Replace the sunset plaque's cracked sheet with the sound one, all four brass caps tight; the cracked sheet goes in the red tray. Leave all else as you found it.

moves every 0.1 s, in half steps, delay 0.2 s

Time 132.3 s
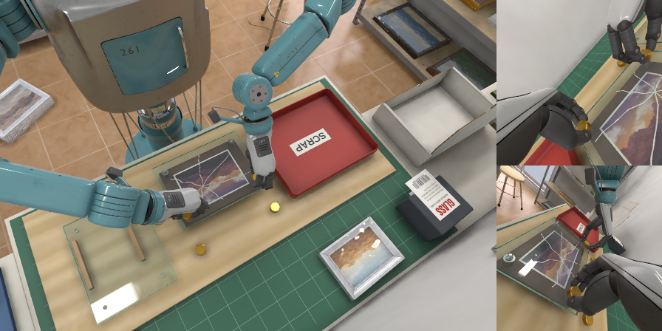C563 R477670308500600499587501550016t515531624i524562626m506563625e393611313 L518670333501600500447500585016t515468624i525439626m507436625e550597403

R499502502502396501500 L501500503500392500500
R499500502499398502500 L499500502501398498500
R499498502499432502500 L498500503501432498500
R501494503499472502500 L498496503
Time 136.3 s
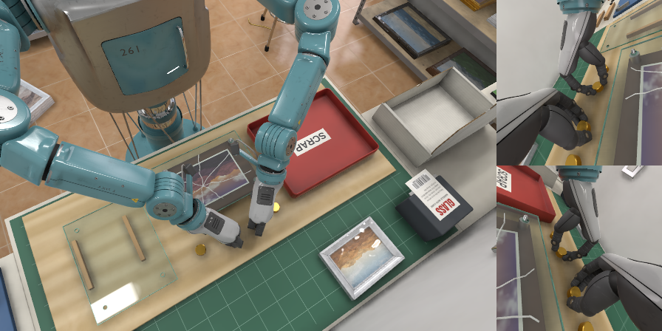C563 R498681298500600500593500463019t514529624i524562626m507564625e413599317 L519681310501600500511500599018t515471625i524439626m507436625e546610398

Rt500497500i500503500m500503500 Lt501502500i500496500m500497500
Rt501492500i500510500m500509500 Lt500508500i500488500m500492500
Rt501490500i500512500m500510501 Lt500513499i500483499m500489500
Lt499514499i500483499m500492500
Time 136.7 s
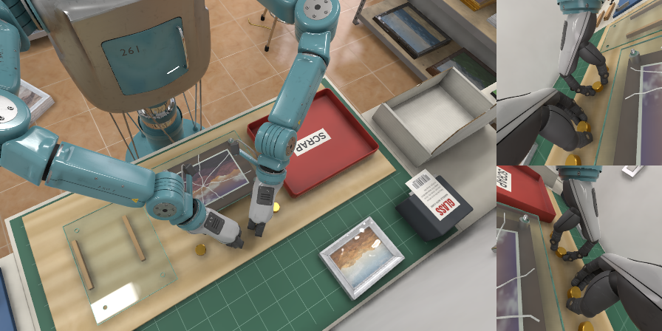C563 R498681298500600500593500463025t514527624i524565626m507567625e413599317 L519681310501600500511499599023t516472625i524436625m507433625e546610398

Ri500504499m500503500 Lt500506500i500488499
Lt499500500i500499500m499499500
Lt500497500i500505500m499499500
Lt500498500i500506501
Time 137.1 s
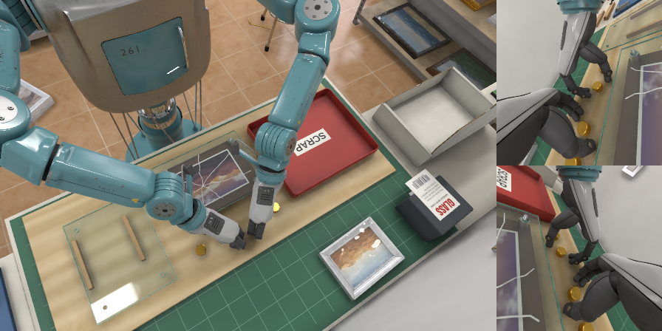C563 R498681298500600500593500463043t515518624i524576625m507576625e413599317 L519681310501600500511499599049t515485624i524418625m507424625e546610398

hold
hold
R500478500 L500480500i500501500
R497454501501502498500 L501456503499498502500e509470508
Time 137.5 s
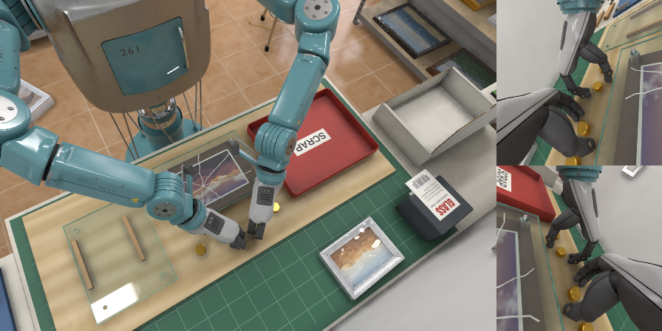C563 R498681298500600500593500463043t515518624i524576625m507576625e413599317 L519681310501600500511500599044t515483624i524423625m506424625e546610398

R491428503507514490500 L501428510493486510500e523458524
R478420508515528481500 L504420524489474521500e537460543
R448438521520534477500 L505438555489466528500e553476570
R418468538521536478500 L506466587490464530500
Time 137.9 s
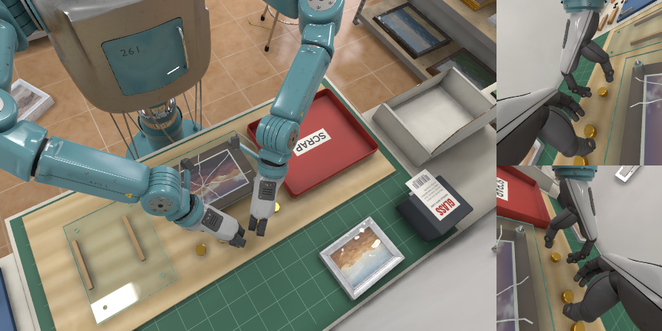C563 R497670298505600503590497457043t515518624i524576625m507576625e406591316 L519671311496600497504503600044t515483624i524424625m506424625e550602403

R406490546524538477500 L506488604492462531500
R403500547527538477500 L504498608493462533500
R404504545531540477500 L505504606495460537500
R410504544533540478500 L506506601496460540500
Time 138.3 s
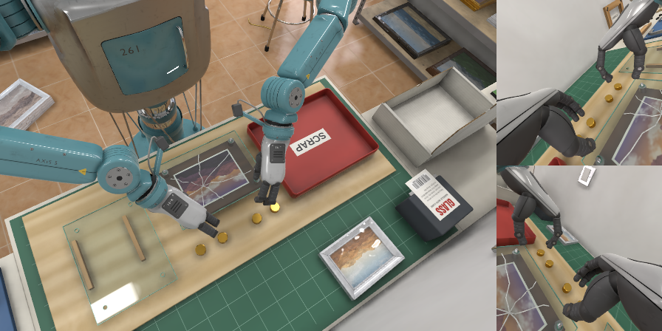C563 R481664306524596514574491434043t515518624i524576625m507576625e380594314 L519664329477596486477509597044t515483624i524424625m506424625e562605424

R419504541528532482500 L505506591499466535500
R432506535522522488500 L503508576501478524500e511510579
R460506522 L501506546501490513500
R486504507
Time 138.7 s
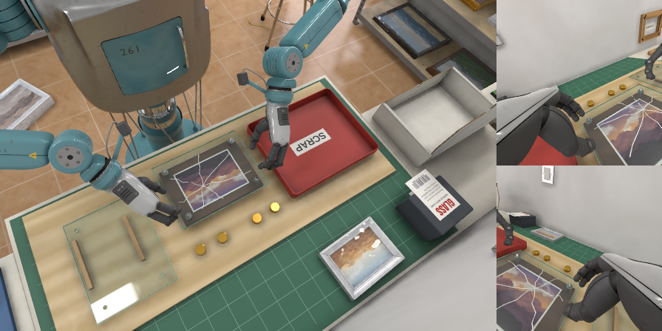C563 R464664315542587525554498416043t515518624i524576625m507576625e358603319 L519664348459587474451502587044t515483624i524424625m506424625e567611445

R500502500502500501500
hold
hold
hold
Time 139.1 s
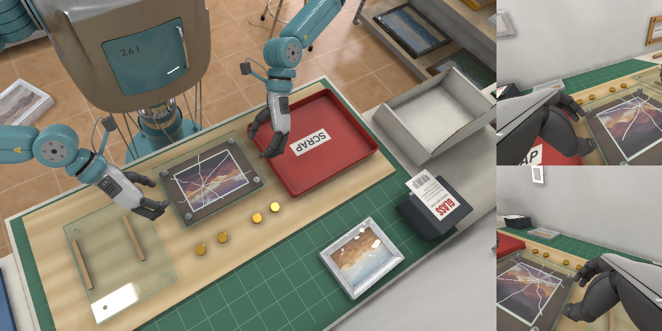C563 R460665317544586527551500414043t515518624i524576625m507576625e356604320 L519665352456586473449500586044t515483624i524424625m506424625e567611447

hold
Lt500503501i499496501m500504498
Lt500512502i497486502m499520487
Lt500522500i495477500m499528471
Lt500525498i494476497m500527458
Lt500518497i494484496m501513464
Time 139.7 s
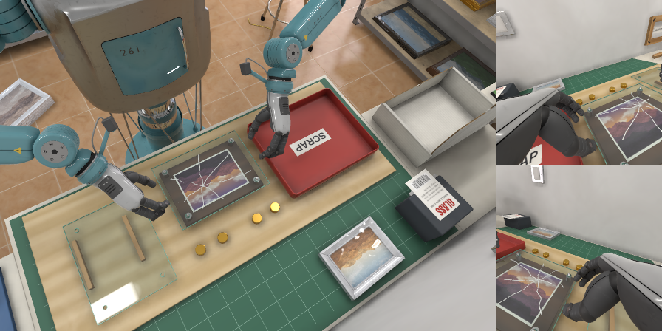C563 R460665317544586527552500414043t515518624i524576625m507576625e356604320 L519665352456586474449500586050t515490626i522414627m505437617e567611447

Lm501505482
Li498498499m501501493
Lm500500497
hold
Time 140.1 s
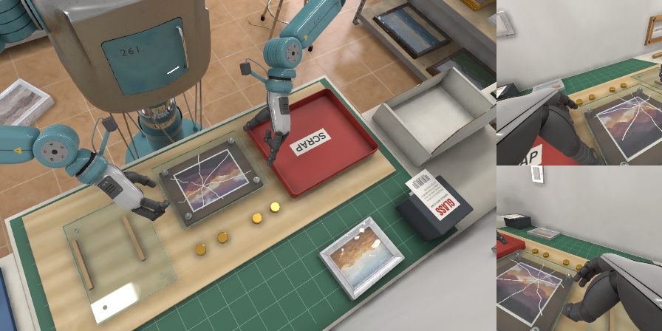C563 R460665317544586527552500414043t515518624i524576625m507576625e356604320 L519665352456586474449500586071t515511623i515394624m506457578e567611447

hold
Lm500500499
Rt500497501i499505502m499496498
Rt500488501i497514502m498481487
Rt500478500i495522500m498473471
Rt500475498i494523497m500474458
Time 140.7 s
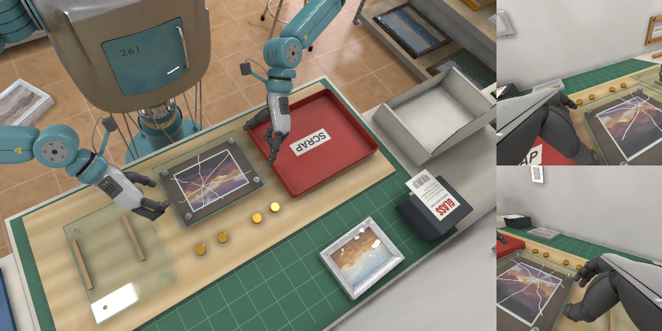C563 R460665317544586527552500414047t515514625i523582627m506569621e356604320 L519665352456586474449500586071t515512623i515394623m506456574e567611447

Rt500481498i494516497m501487464
Ri498508498m501495483
Ri497502499m501499492
hold
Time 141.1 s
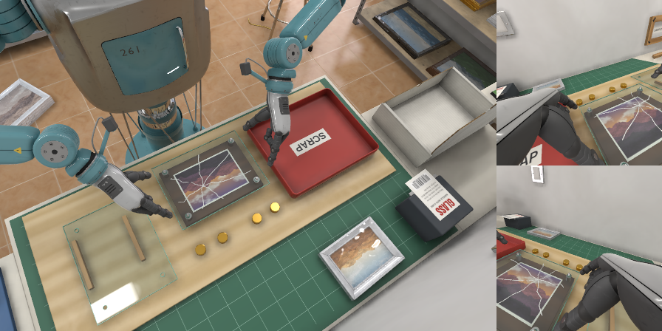C563 R460665317544586527552500414071t515489623i517606624m506544578e356604320 L519665352456586474449500586071t515512623i515394623m506456574e567611447

hold
hold
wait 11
R500524500 L499524497
R502546501 L498546496
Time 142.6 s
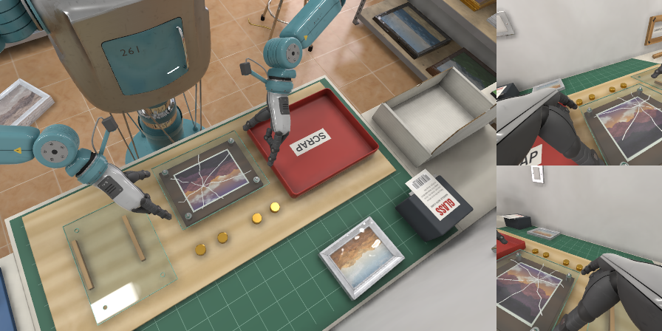C563 R460665317544586527552500414072t515488623i515605624m506543575e356604320 L519665352456586474449500586071t515512623i515394623m506456574e567611447

R503552499501500498500e512528496 L498552496
R503542499e509520497 L498542496499500502500
R505528503e509516497 L495528497
R507516504e509512497 L495516497
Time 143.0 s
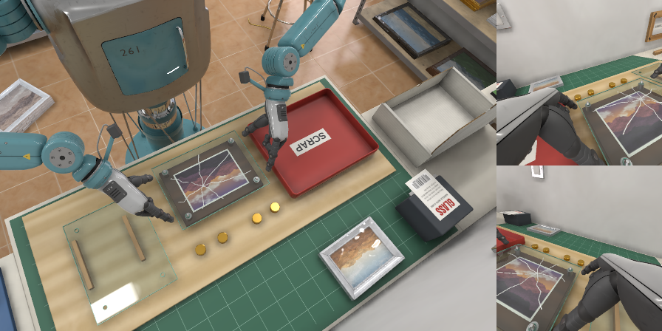C563 R461673317544585527552500414072t515488623i515605623m506543575e358609319 L519673351456586474449500586071t515512623i515394623m506456574e566616445

R507506504e509506497 L493506496
R507500504e509502497 L493502496
R507494504e507496497 L493494496
R505486503 L495486497
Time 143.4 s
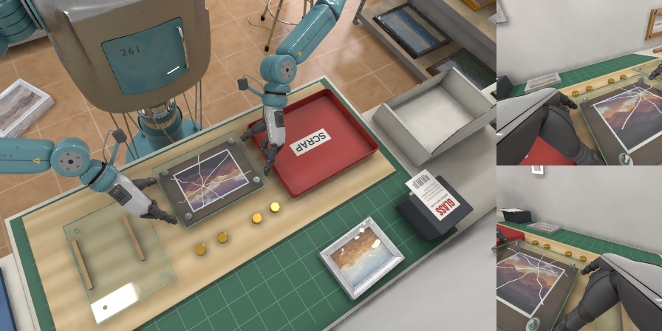C563 R462676318544585527552500414072t515488623i515605623m506543575e360610318 L517676351456586473449500586071t515512623i515394623m506456574e566618443

R503482502i501500500 L497480498500500500500
R502478501t502500500 L496476500t502500500i501500500
R502466501 L496466500
R503460502t503500500i502500500 L497460498t503500500i502500500
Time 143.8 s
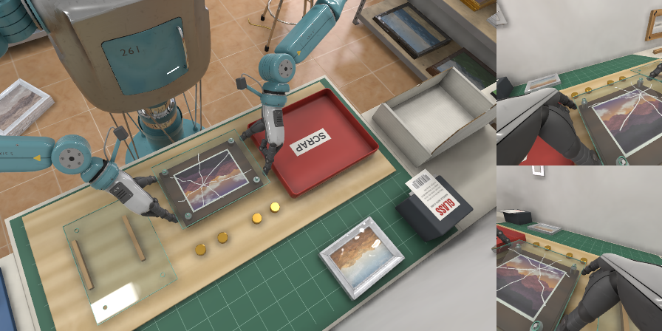C563 R463673318544585527552500414072t513488623i514605623m506543575e360608318 L517674350456586473449500586072t513512623i514395623m506456574e566616443

R502470504 L498472499t504501500
R502488504500500500500t504500500 L497488501
Ri503500500 Lt504500500i502500500
R502500501t504500500
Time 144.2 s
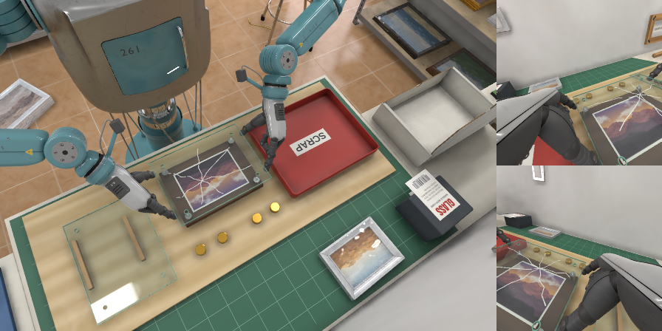C563 R463667318544586527551500414072t514488623i514606623m506543575e359606319 L517668350456586473449500586072t514513623i515395623m506456574e567613443

Ri502498501 Lt504499500i502501500
Rt504500500i502496501 Li502503501
Ri502495502 Lt504500500i502505502
Ri502494502 Lt505500500i502506502
Ri502493502 Lt506499500i502507503
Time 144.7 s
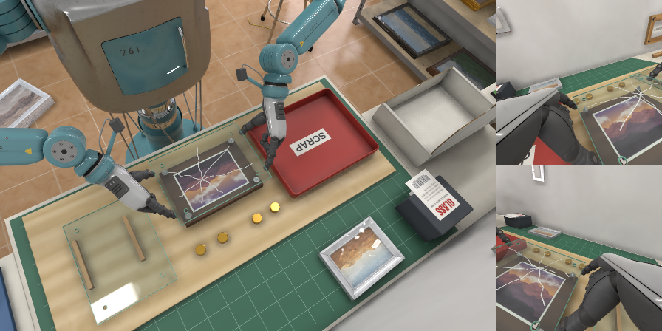C563 R463667318544586527551500414071t515487622i515603624m506543575e359606319 L517667350456586473449500586071t515512622i515396624m506456574e566613444

Rt503501500i502492502 Lt505498500i502507502
Rt503502500i502492502 Lt505496501i502507502
Rt503503500i502494502 Lt503496501i502506501
Rt502504501i502495502 Lt501496501
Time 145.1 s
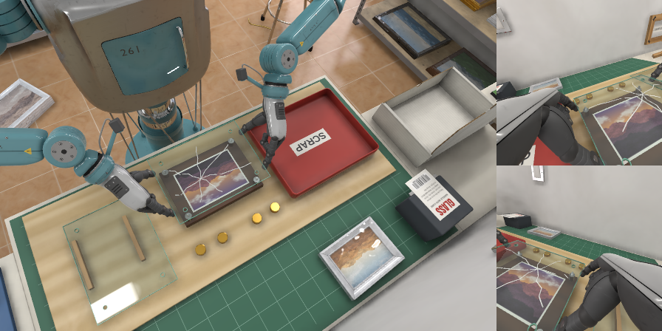C563 R463667318544586526551500414067t517488622i515597625m506543575e359606319 L517667350456586473448500586067t518512622i515403626m506456574e567613444

hold
Rt500503501i502496501 Lt500498500
Rt502502500i502497500 Lt502499500
Ri502499500
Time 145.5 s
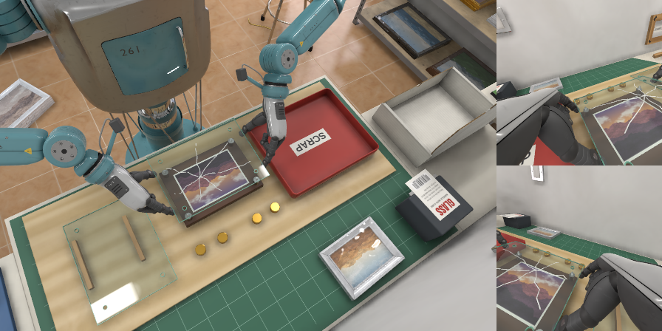C563 R463667318545586526551500414063t518491623i515594627m506543575e359606319 L517667350456586473448500585063t518509623i515405626m506456574e567613444

Ri502501500 Lt502499500
Li502502501
Rt501501500 Lt502499500
hold
Ri502500500
Rt501500500 Lt501500500i502501500
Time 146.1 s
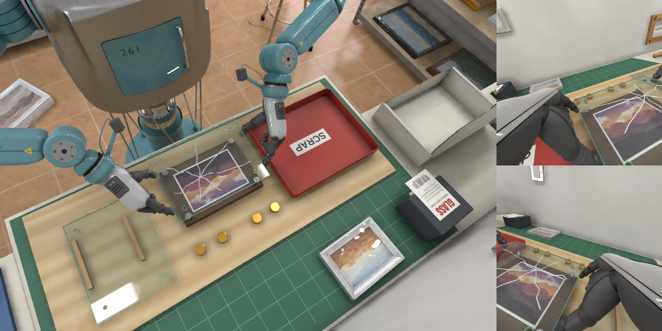C563 R463667318544586526551500414061t518493623i515595626m506543575e359606319 L517667350456586473448500585062t518507623i515405626m506456574e567613444

R516498508i502501500 L507500504
R545498522498498503500 L536500518502502497500
R574498536496498507500e593494470 L563498531504500493500
R592496545495498508500e619490470 L580496538505500492500e502472563
R597496546493498510500i503500500e626494479 L585496541505502492500
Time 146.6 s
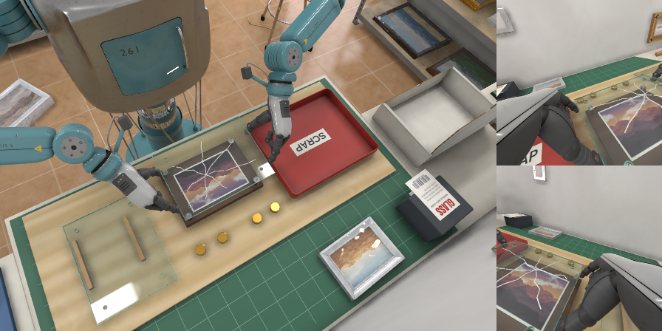C563 R470667322542587525551500414062t518493623i515596626m506543575e369605315 L524667354459587474448500585062t518508623i515405626m506456574e567612450

R598496547493498510500e632494490 L587496542505502492500
R599498550495498508500e630492501 L586498544507502490500
R599496550495498508500e626492512 L586498544507502490500
R600494548493498507500e623492523 L587496542505502492500i503501501
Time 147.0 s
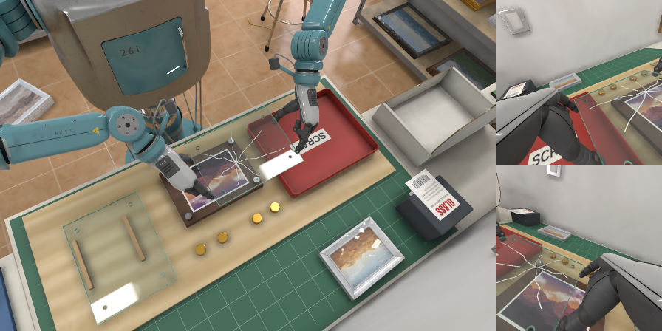C563 R489667330536591522551501414062t517493623i516596626m506543575e395604313 L543667363465591478448500585062t517508623i515405626m506456574e566607464

R600496548493498507500i502499500e620494532 L587496542505500492500
R597498549495498508500e614496541 L585500541505500492500i503502501
R596498547496498507500i502499501e605500547 L584500540505502492500
R590502544497498505500e592506550 L578504538504502493500i502501500
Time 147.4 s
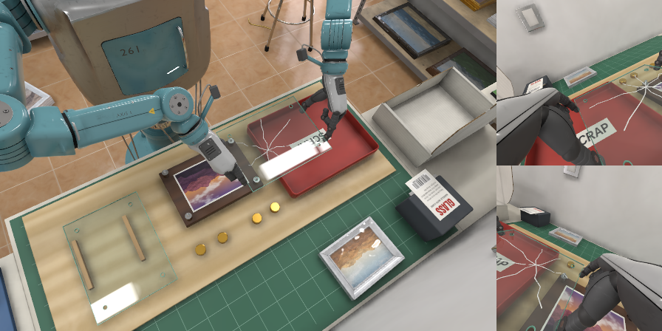C563 R508667339529594518551500414061t517493623i516595626m506543575e419603319 L562667372471594481447500585062t517508623i516405626m506456574e564607473

R583508542i502498501 L571508534
R573510538498498499500e563534543 L561512530i502500500
R566512533i502499500e549552539 L555514526
R554510528i502500500e538552534 L545510519
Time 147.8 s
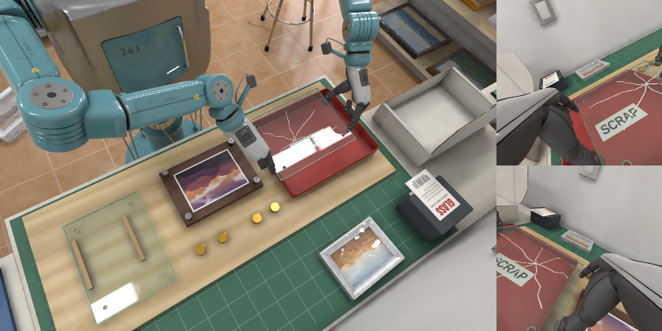C563 R524668347527595516551500414061t516493623i516595626m506543575e435606329 L578668380473595483447500585062t517508623i516405626m506456574e562607478

R531504518e520530520 L522506510
R511502509500498500500i502500500
hold
hold
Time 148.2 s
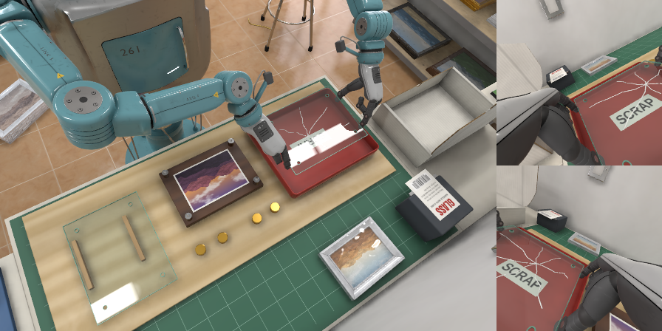C563 R531670350526595516552500414061t516493623i516595626m506543575e439613333 L585670383473595483447500585062t517507623i515404626m506456574e562607478

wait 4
Ri502499501
hold
Li503501500
hold
Li503501501
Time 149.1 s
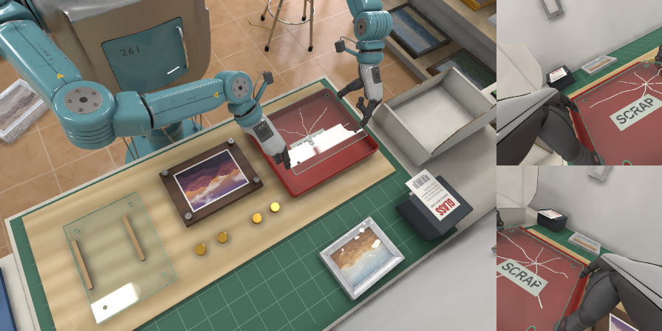C563 R531670350526595516552500414061t516493623i515595626m506543575e439613333 L585670383474595483447500585062t517507623i516405626m506456574e562607478

Ri502500500 Li503502501
Ri502501500
hold
R505500503i502501500 L496500495501502498500
R508504498498500503500i503501500 L498504489503502495500
R511510498495500508500e515516517 L500510486505502492500
R511520498491500513500i502502499e520528525 L500522486508504488500
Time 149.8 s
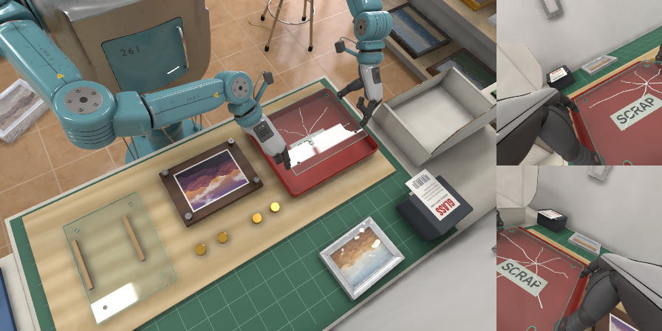C563 R531670350526595515551500414062t516493623i515596626m506543575e440613334 L585670383475596484447500585062t517508623i516405626m506456574e562607477

R511528502489500517500e524532532 L496528488511504483500
R509532504489498517500e527532536 L494532491510502480500i502501500
R507532504491498518500e527528536 L490534493510502480500
R506528506489500517500e524524537 L492530495511502483500
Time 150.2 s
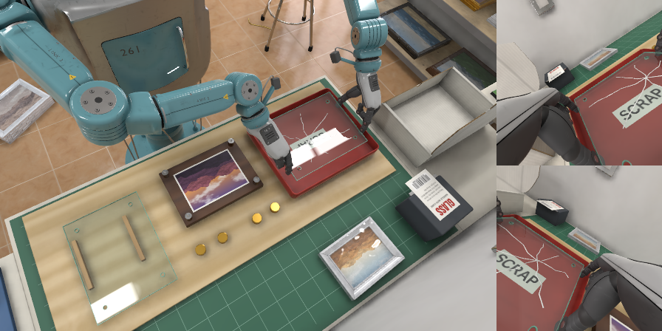C563 R532676349515599508551500414062t515493623i516596625m506543575e444619339 L586676381486599491448500585062t516507623i516405626m506456574e563607474

R504520505491500513500i502500501e521520530 L493522496509502487500i502501501
R502510504i502499501e508514517 L497510498
R499502502i502498501e501512506 L499504502
R496500502499500502500e496514502 L502500501501500498500
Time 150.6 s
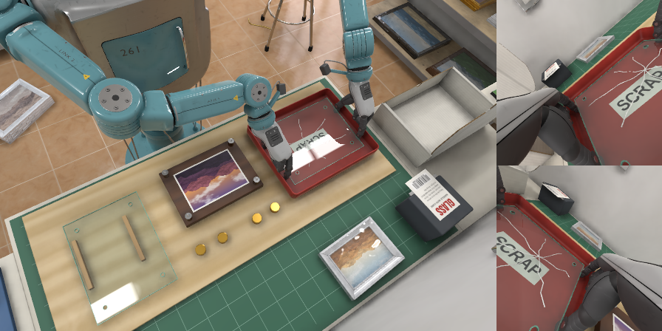C563 R532680348505600503551500414062t515493623i516596626m506543575e448623344 L587680381495600497448500586062t516507623i516405626m506456574e564608471

R496500500 L502502501i501501500
R497500498 L503500502
R497500498 Li499500500
Ri499505499 L503500502i499499500
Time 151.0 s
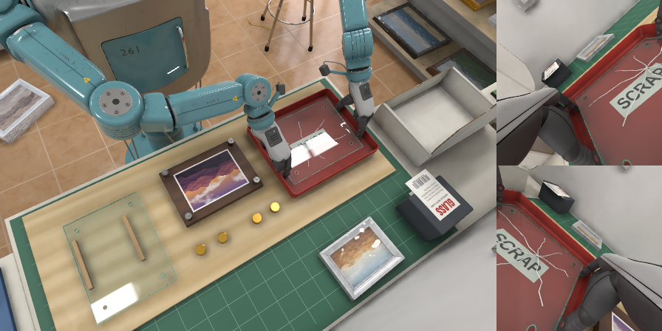C563 R531680348504600503551500414061t518493623i517595626m506543575e447625344 L587680381496600497449500586062t518508623i517406627m506456574e564608471

Rt499498501i498509498 Lt499501501i498492498
Rt497497501i498509498 Lt497503501i499490498
R498500499t497496500i499506498 Lt497504500i499491498
hold
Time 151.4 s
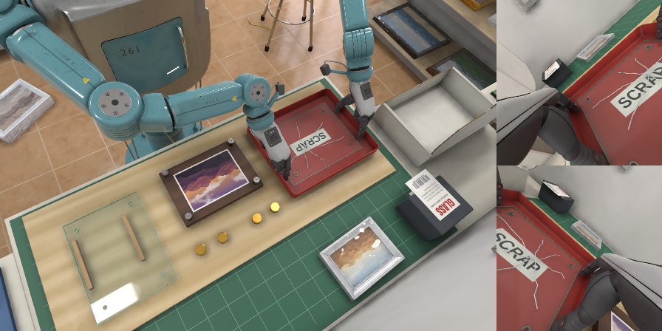C563 R531680348504600503551500414068t517491624i516603625m506543575e447625344 L587680382496600497448500586067t517509624i516399625m506456574e564608471

hold
Rt499499500 Lt499501500
hold
hold
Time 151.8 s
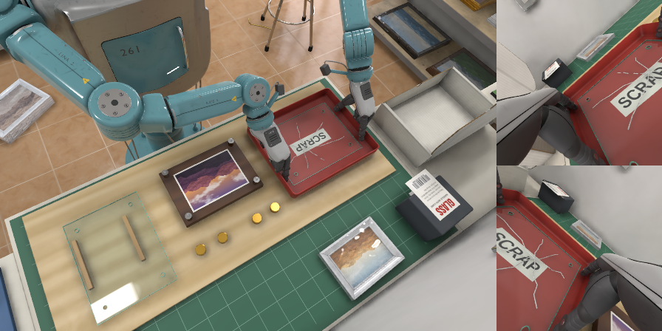C563 R531680348504600503551500414070t516488623i516602625m506543575e447625344 L587680382496600497448500586071t516512623i516396624m506456574e564608471

R500480500 L500480500
R498460499 L502458501499500502500
R497442498502500497500 L502442501498500503500
R491438499503502495500 L500436496498504506500
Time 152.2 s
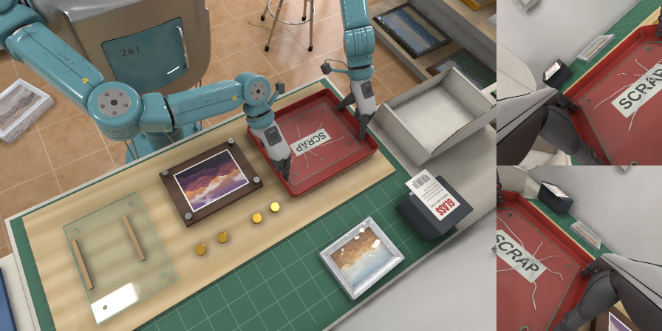C563 R531676348504600503551500414070t515488623i516602625m506543575e446623343 L588676382496600497448500586071t515512623i516396624m506456574e564607472

R476440504506512487500 L499440480494514513500
R458450506509524479500 L495450463491524521500
R440472511511534476500e459504460 L489472443491534525500
R430492517509542475500e462502466 L484492425491542525500
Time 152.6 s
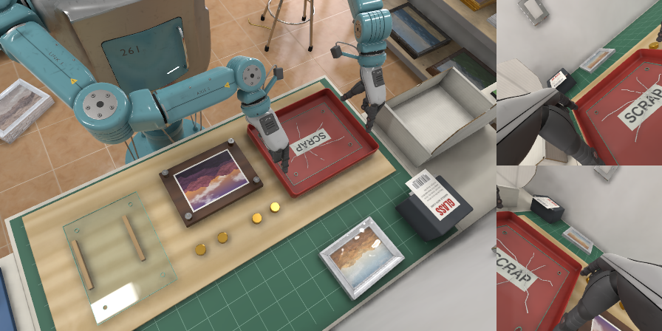C563 R526664349514599506544499410070t515488623i516602625m506543575e442620337 L587664378486599494456499590071t515512623i515396624m506456574e564606472

R428502523507548478500e475508479 L477502414492548523500
R433504526506550483500e492506495 L469502408494550520500
R440506530504552491500e511500509 L457502405498550511500
R447504530499550497500e526494522 L451500406498548503500
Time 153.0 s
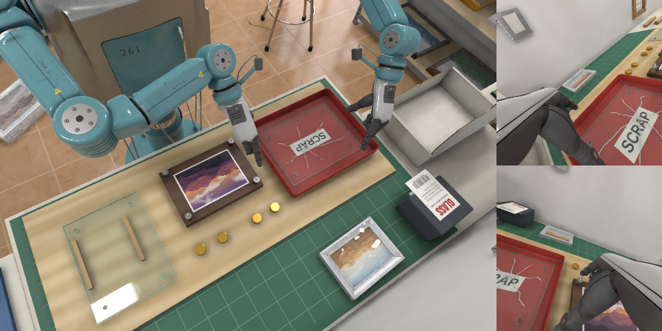C563 R512663353532595504513500401070t515488623i516602625m506543575e436621332 L582663361468595497488499599071t515512623i515396624m506456574e567607451

R461510527499544502500e531492525 L451508421500542500500
R474516521501534503500e528482523 L459514438500534500500
R488512511501520503500e517482514 L475512465498520499500
Re508490505 L492504487498506499500
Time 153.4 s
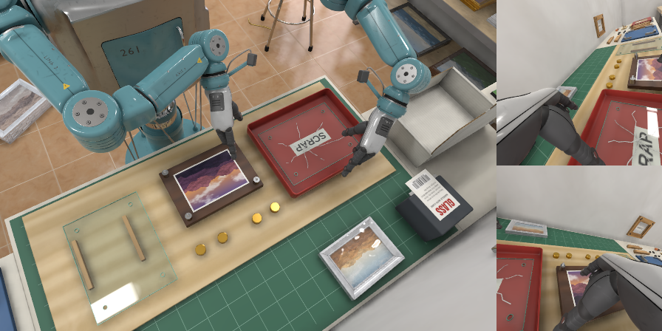C563 R504665358533594494481500402070t515488623i516602625m506543575e441619336 L572665344467594507519499598071t515512623i515396624m506456574e563610427

hold
R502500501500500500500
R500500500
hold
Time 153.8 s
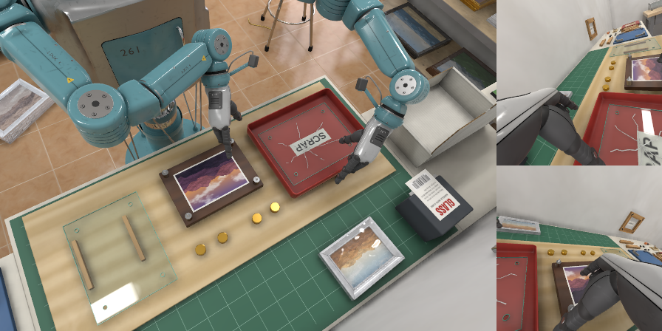C563 R503665358532594493478500402070t515488623i516602625m506543575e442618337 L571665343468594507522500598071t515512623i515396624m506456574e563611425

B500500497
L500500500 B501500490
B502499479
B503498467
B504497457
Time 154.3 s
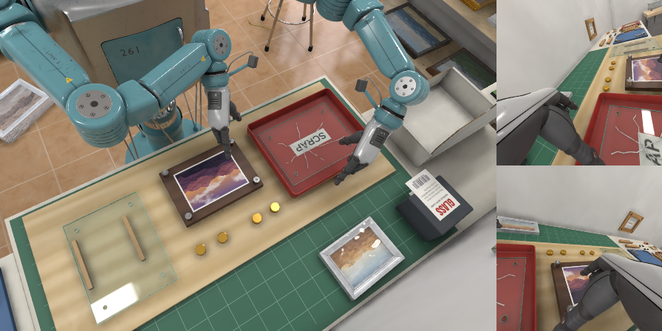C563 R502665356532594492476500403070t515488623i516602625m506543575e439618336 L569665340468594508524500597071t515512623i515396624m506456574e562611420

B505497448
B505497440
B506496433
B507495428
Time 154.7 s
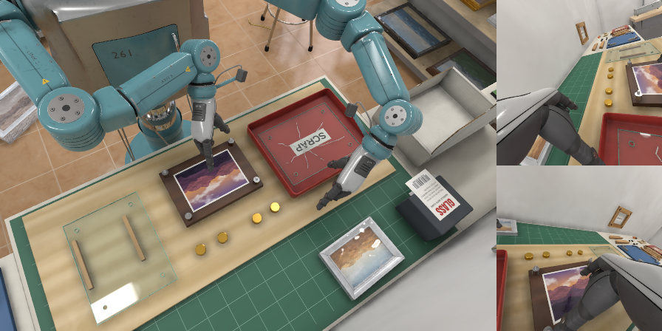C563 R490665345531594488463500407070t515488623i516602625m506543575e424618333 L554665319469594512537500593071t515512623i515396624m506456574e558611398

B507495424
B507495423
B507496423
B507496424
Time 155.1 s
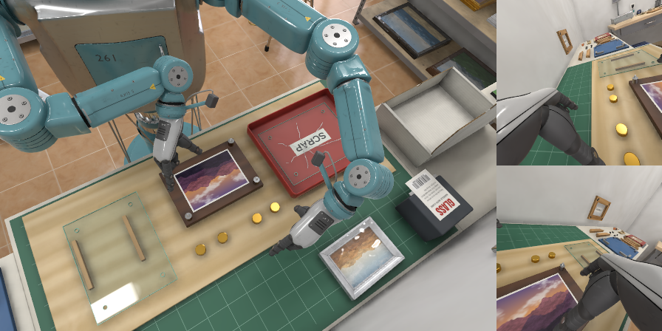C563 R468665330527594481443500418070t515488623i516602625m506543575e400618334 L525665291473594519557500582071t515512623i515396624m506456574e546611366

B506496427
B506495432
B506496438
B505497445
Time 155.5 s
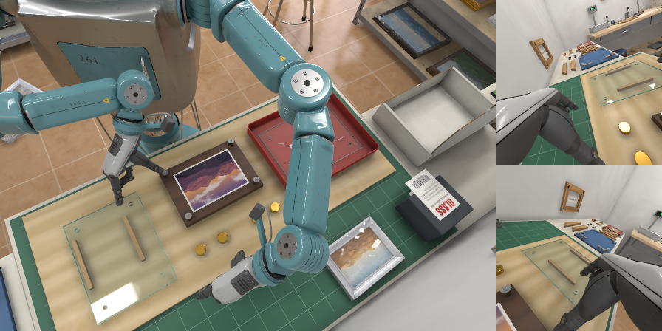C563 R443665321522594475426500433070t515488623i516602625m506543575e378618340 L490665270478594525574500567071t515512623i515396624m506456574e528611339

B504498454
B503498465
B502498476
B501499487
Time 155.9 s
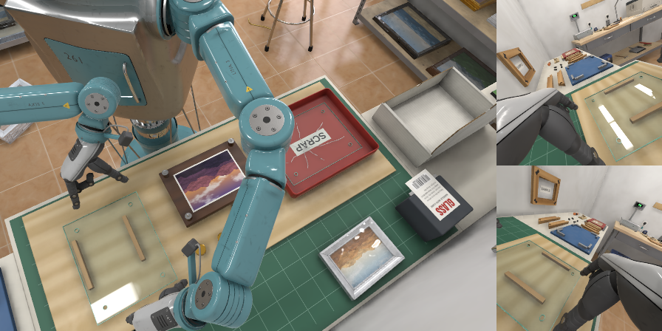C563 R425665318518594472416500445070t515488623i516602625m506543575e365618346 L463665260482594528584500554071t515512623i515396624m506456574e513611323

hold
hold
hold
hold
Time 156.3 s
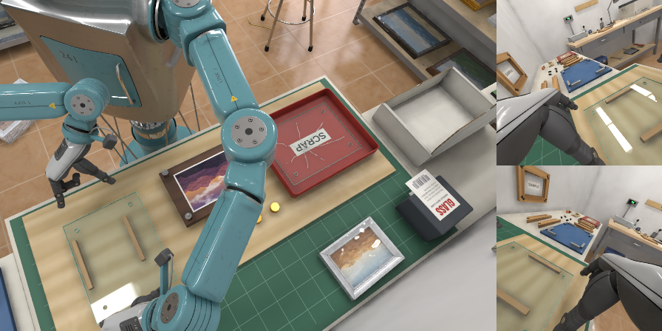C563 R421665318517594471414500448070t515488623i516602625m506543575e363618347 L457665259483594528586500552071t515512623i515396624m506456574e510611321

hold
hold
R503524499 L500524500
R505548496e505538508 L500548500
